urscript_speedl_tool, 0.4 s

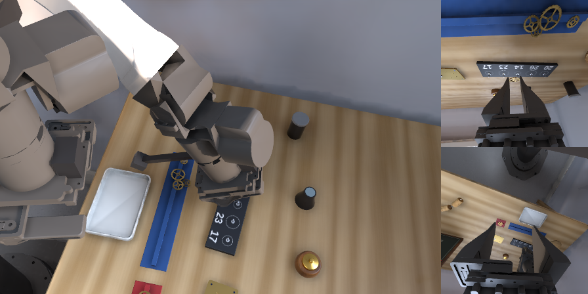R -191 410 180, 3 100 1, -8 -1 100, 75. L 57 586 289, 49 87 -5, 10 0 100, 22. Camera 633, 8 83 55, 100 -9 0

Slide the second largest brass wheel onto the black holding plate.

speedl(in_tool([0.000, 0.000, 0.000, 0.00, 0.00, 0.00]), a=5) # right
rq_move(0) # right
speedl(in_tool([-0.024, -0.065, 0.043, 0.10, -0.24, 0.39]), a=5) # left
rq_move(188) # left
